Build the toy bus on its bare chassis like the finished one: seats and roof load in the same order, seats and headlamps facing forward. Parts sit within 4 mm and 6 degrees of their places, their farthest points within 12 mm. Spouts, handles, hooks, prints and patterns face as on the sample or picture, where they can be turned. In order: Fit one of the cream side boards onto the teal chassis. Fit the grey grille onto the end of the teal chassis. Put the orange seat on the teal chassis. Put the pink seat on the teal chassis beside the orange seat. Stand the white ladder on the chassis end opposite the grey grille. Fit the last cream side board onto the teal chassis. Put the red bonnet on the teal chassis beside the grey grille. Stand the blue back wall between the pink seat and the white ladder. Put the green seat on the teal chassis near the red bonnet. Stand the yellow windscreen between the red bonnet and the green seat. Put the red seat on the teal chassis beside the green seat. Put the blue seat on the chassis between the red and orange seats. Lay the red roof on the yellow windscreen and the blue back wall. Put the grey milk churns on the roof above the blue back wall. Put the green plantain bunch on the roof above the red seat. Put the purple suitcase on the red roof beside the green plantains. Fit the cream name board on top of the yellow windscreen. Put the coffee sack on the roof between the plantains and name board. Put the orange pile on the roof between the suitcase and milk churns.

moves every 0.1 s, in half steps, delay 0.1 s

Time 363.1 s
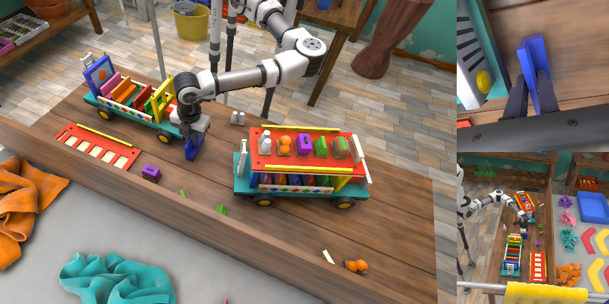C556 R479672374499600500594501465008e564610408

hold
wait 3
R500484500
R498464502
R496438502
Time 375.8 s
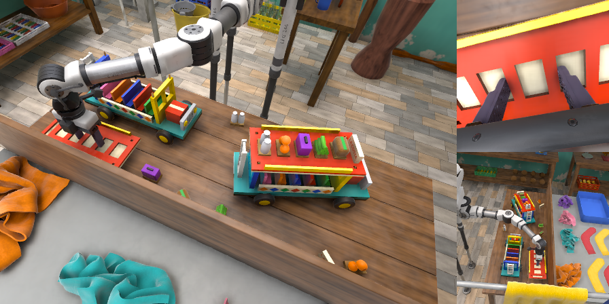C556 R401665370499600500594501465065e484605408

R513384523502490500500
R513386527500490500500
R513390529500488500500
R513398531502488500500
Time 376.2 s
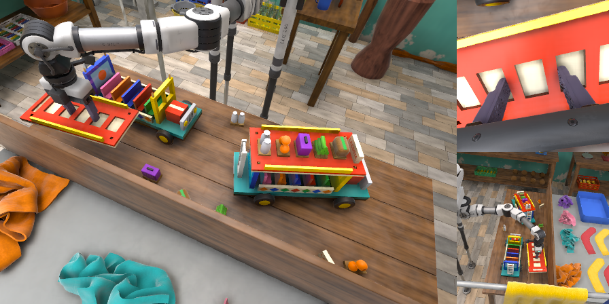C556 R404641375499600500596501473065e489592406

R513414529500490500500
R513430525500490500500
R511452522500488500500
R509470520502484500500
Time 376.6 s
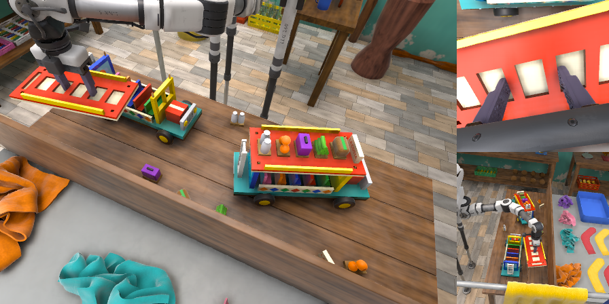C556 R407624381499600500598501480065e492583407

R509484518500476500500
R509490518500468500500
R509494518500462500500
R509496516502460500500
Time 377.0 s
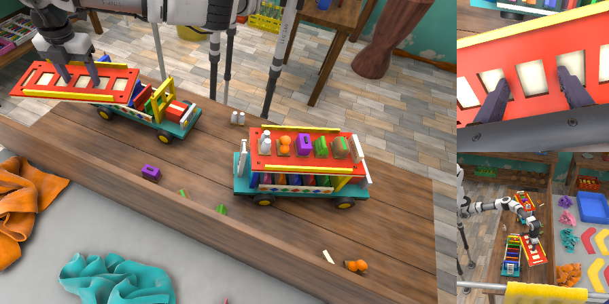C556 R408621385499600500600501500065e495580407

R509498514500460500500
R507498514500462500500
R507498516500462500500
R507498514500462500500
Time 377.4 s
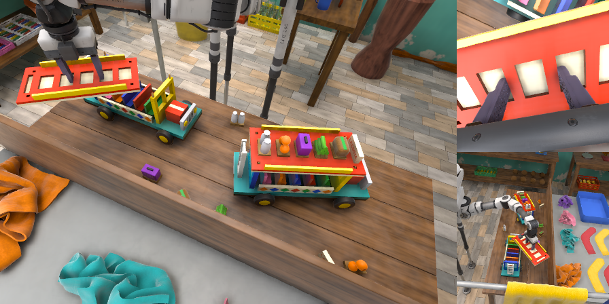C556 R410621388499600500596501529065e498578407

R509498514500460500500
R509498514500460502500
R507498516500462502500
R507498516502462500500
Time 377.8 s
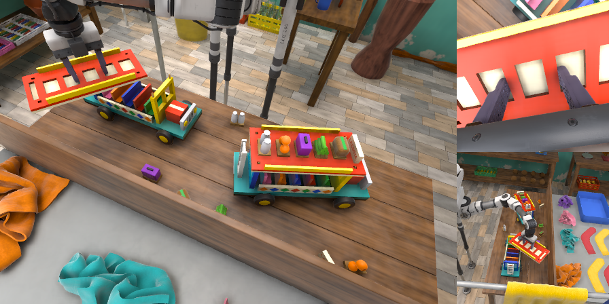C556 R412621391499600500583501555065e501577406

R509500514502460500500
R509500514500460500500
R507500516500460500500
R507500516500462500500
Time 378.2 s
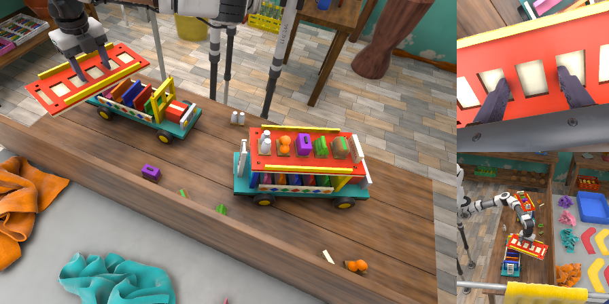C556 R414621395499600500564500577065e503575406

R509500514500462500500
R509500514500460500500
R507500516500460500500
R507502516500462500500
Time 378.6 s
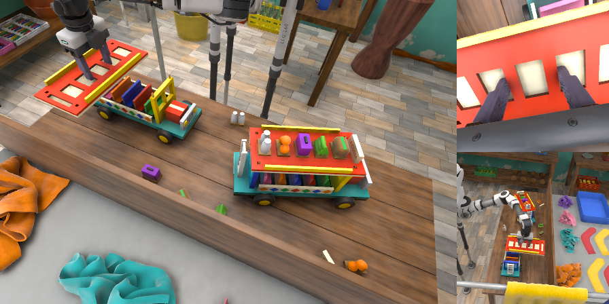C556 R416621398499600501539500592065e506573407

R509502514500462500500e510510494
R509500514500460500500e508516492
R507502514500460500500e508508496
R507502516500460500500
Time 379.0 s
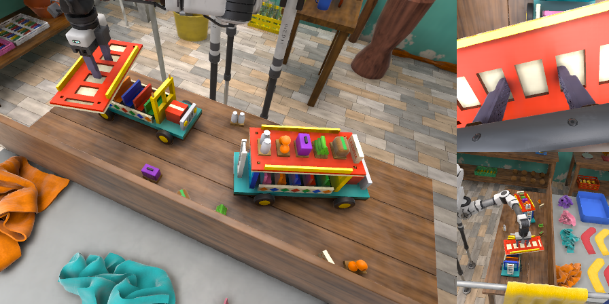C556 R417622401499600500511500599065e508574406

R507502516500460500500
R509500516500462500500
R509502514500462500500e508510494
R507502514500460500500e508514492
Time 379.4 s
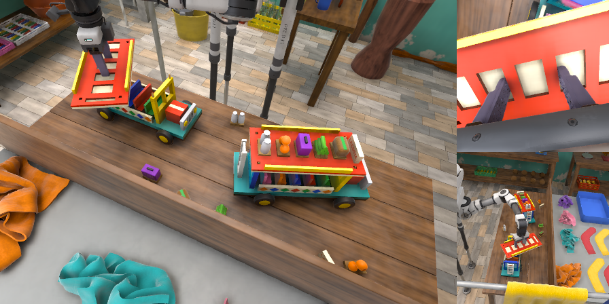C556 R419622404499600500482500598065e510572406

R507502514500460500500e508506496
R507500516500462500500
R509500516500462500500
R509502516500460500500e508504496
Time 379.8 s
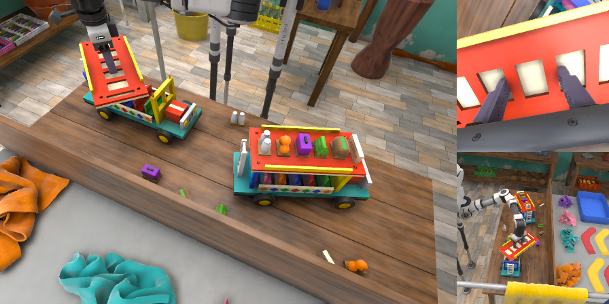C556 R421623408499600500455499589065e511573406

R507502514500460500500e506518492
R507502514502460500500
R507502516500460500500
R509502516500462500500
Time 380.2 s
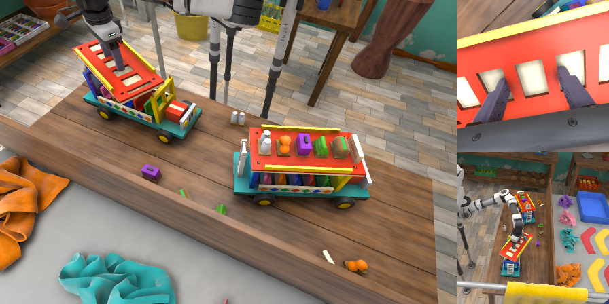C556 R422624411499600501430499572065e513575405

R509504516500462500500
R507510514500464500500e504508496
R506516512500468500500e502528488
R504522510500474500500e502526490
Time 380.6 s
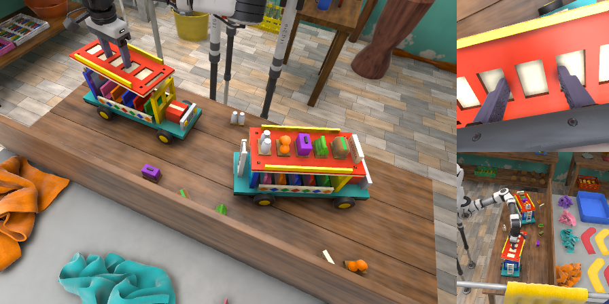C556 R424626414499600500414499550065e515573405

R504522506500482500500
R504518504500490500500
hold
R500502502
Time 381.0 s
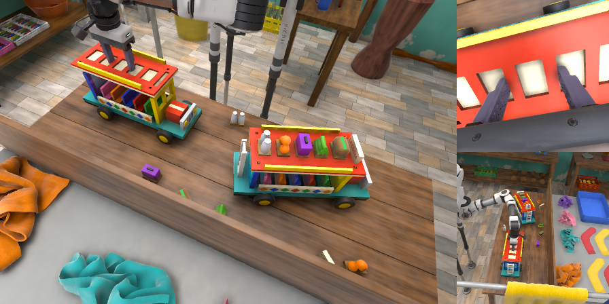C556 R425630415499600501408499540065e515577404

hold
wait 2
R502502502
R502508502500500498500
R502510502
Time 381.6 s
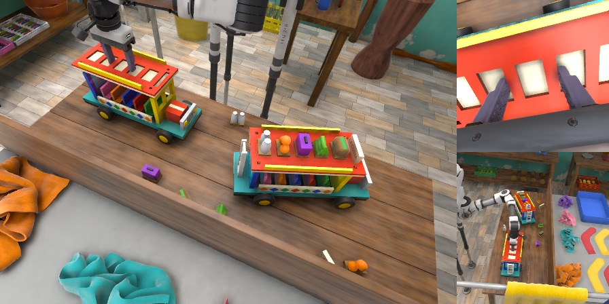C556 R425631416499600501408499540065e516577404

R500508502
R500508500
R500508500
R500508500
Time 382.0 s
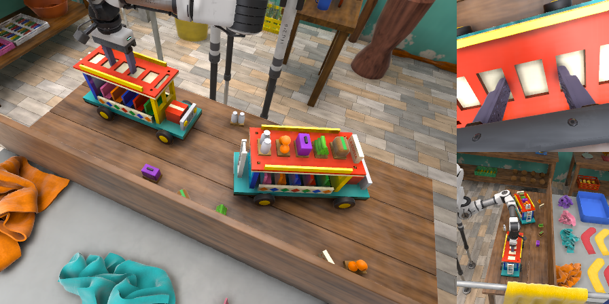C556 R425633416499600501408499540065e515578403

R500510500
R500512500
R500514500
R500514500
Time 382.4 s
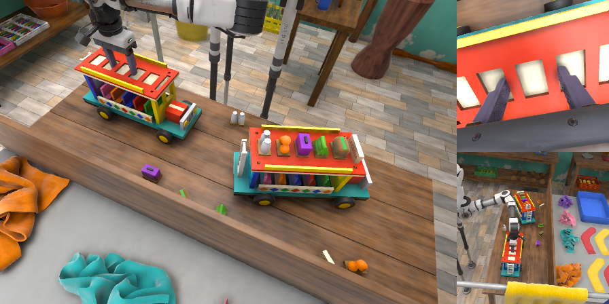C556 R425635416501600501408500540065e515579403

R498514500
R498514500
R500516500
hold
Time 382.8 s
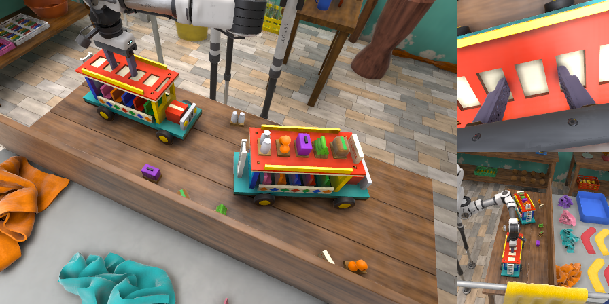C556 R425636416500600500408500540065e515580403

R500510500
hold
R500510500500500500510
R500508498500500500507
R500502498
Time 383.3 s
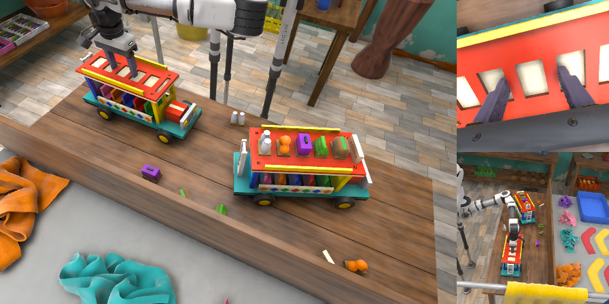C556 R425636416499600500408499540065e515580403

R500500498
hold
hold
hold
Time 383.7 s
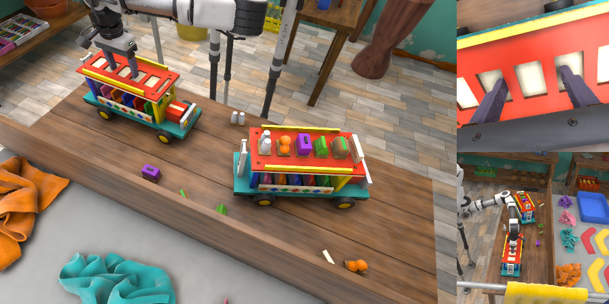C556 R425636416499600500408499540072e515580403

hold
R504484500
R510466500500504500500
R528458497500510500500
R546462496500518500467
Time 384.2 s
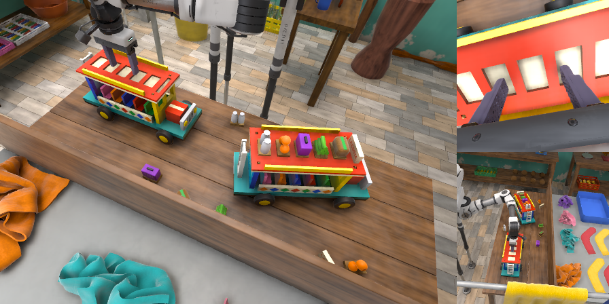C556 R426632416499600500409499542072e516578403

R570474493502528500500
R586486491500534500500
R596496492500538500500e592520502
R598500492500540498500
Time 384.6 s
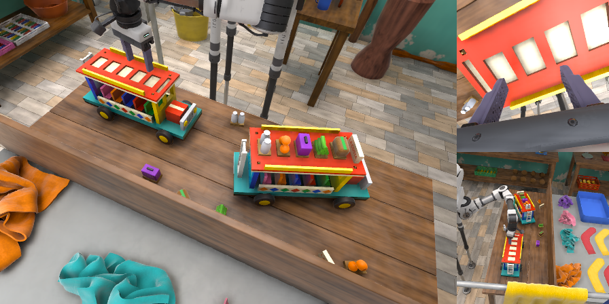C556 R442627414499600500420499560068e530577404

R598502492502540498500
R598502492500538498500
R600508492500538500500
R598518492500540500500e599524534
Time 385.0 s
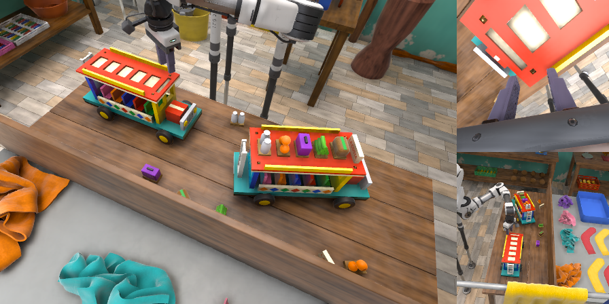C556 R463627412499600500440499580039e550582406

R596536492500540498500e598518542
R596554492500538498500e594532546
R594564492502536498500
R592568492502536500500
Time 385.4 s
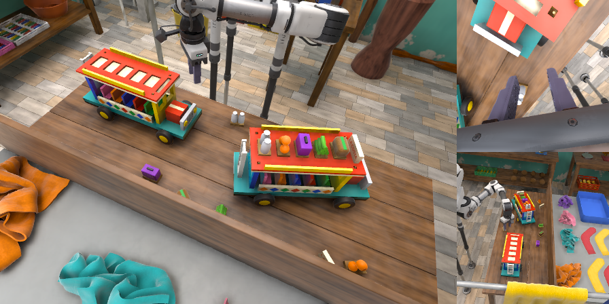C556 R483636411499600500465500594039e571588415

R592568494500538500500
R592568494500538500500
R590566494500536498500
R586564493500534498500
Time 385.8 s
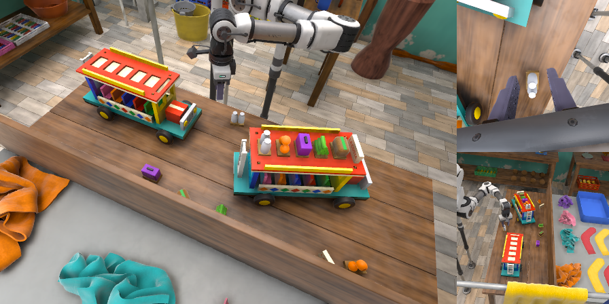C556 R503650409499600501491499600039e589602428

R572554495500530500500
R556546496500524500500
R538534498500516500500
R524522499500508498500
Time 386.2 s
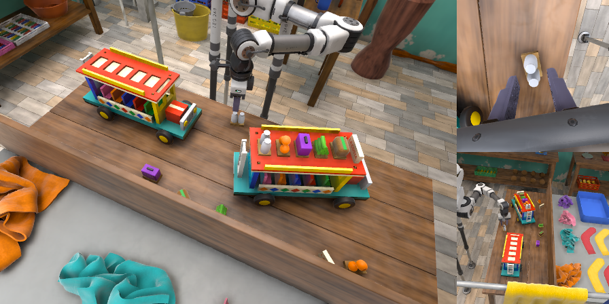C556 R517662408499600501511499599039e600610442

R510510498500504498500
hold
hold
hold
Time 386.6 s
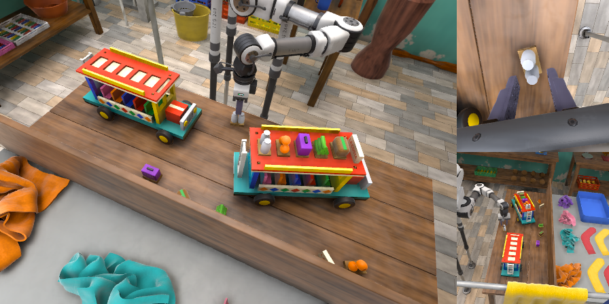C556 R519664408500600501514499599039e602611445

R500514496
R502530492498498500500
R500546494e500532504
R500552498
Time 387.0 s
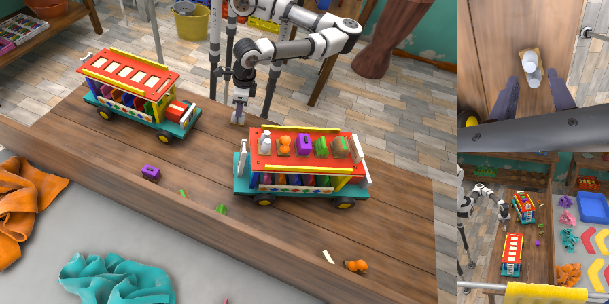C556 R519668407500600500513500599039e601613445

R500548500
R500540500
R500528500
R500518500
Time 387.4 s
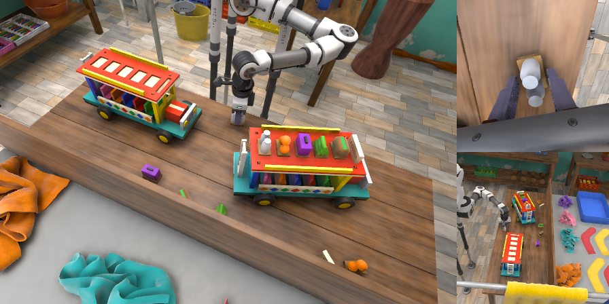C556 R519677407500600500513500599039e601618445

R500508500
hold
hold
R500500500500500500461
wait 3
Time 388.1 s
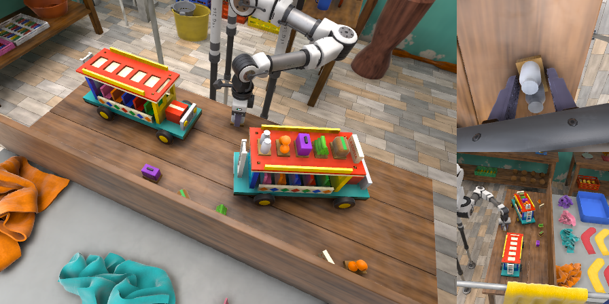C556 R519679407500600500513500599039e601619445

hold
hold
hold
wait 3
R500484500
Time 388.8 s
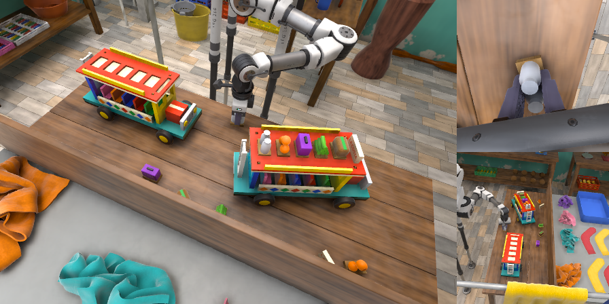C556 R519679406500600500513500599022e601619445

R496464500
R484440501500496500500
R470424505500490500500
R452414506500484500500
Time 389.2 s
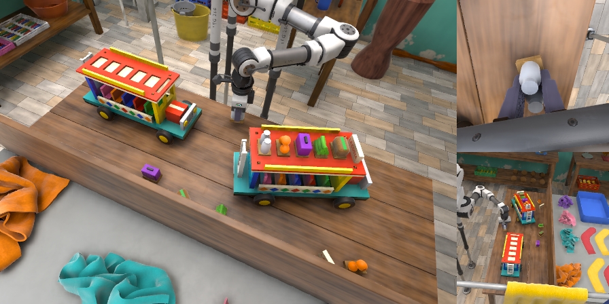C556 R518672407499600500512500599022e601616444

R438414510500480500500
R430416509500478500500
R430416509500478500500
R430416509500478502500
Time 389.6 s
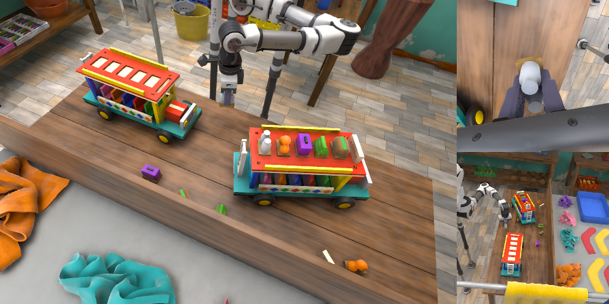C556 R506654408500600500498500600022e593606432

R432416509500476502500e442416456
R430418509500476500500e439402464
R428418511500478500500e435412467
R422424511500476502500
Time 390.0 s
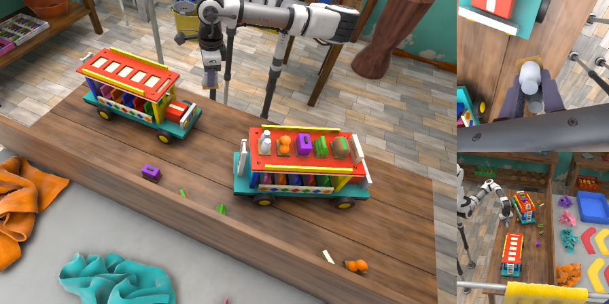C556 R491636411500600499481501598022e580589421

R418432511500474502500
R407450512500470500500e411456462
R397468516500468500500e399468460
R393486516500466500500
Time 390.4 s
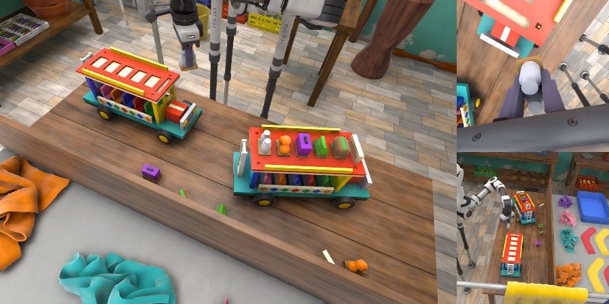C556 R473622413500600500463500593022e563576414

R391494516500464502500
R391498516500464502500e395484478
R391500516500466502500e389510474
R391502514500466502500e387520478
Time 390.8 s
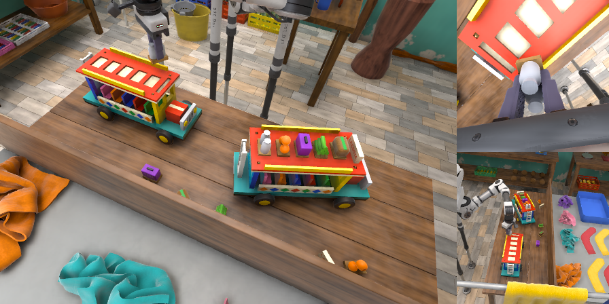C556 R451619417500600500441500580022e541570408

R391502514498466502500e388506492
R391500516498464500500
R391500516498466500500
R395502516500466502500
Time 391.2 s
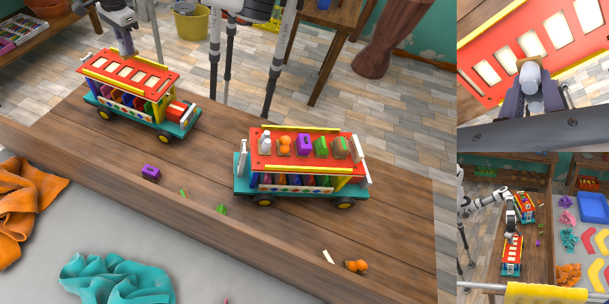C556 R428620420500600500422500563022e517571406

R403506512500468502500
R422516509500474502500
R442524508498482502500
R466526505498490502500
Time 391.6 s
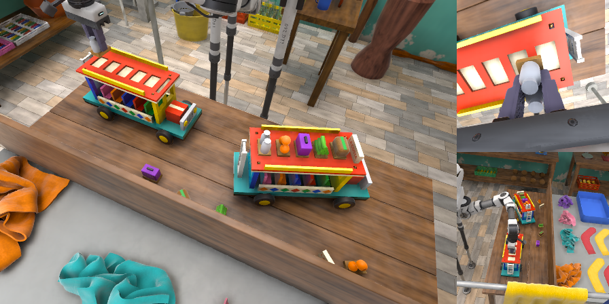C556 R407621423500600501410500544022e497571410

R482520501500494500500
R494512498
R498504500500500500500
hold
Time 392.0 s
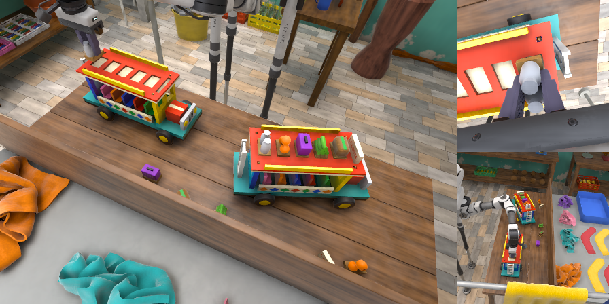C556 R402625424500600500408500539022e492573411

hold
hold
R502506500
R502510502
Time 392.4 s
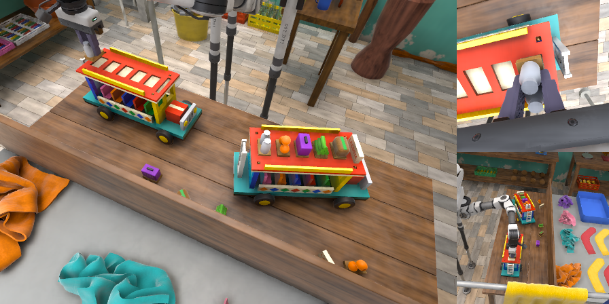C556 R402625424499600500408499539022e492573411

R502512504
R500510504
R500510504
R500512504502502500500
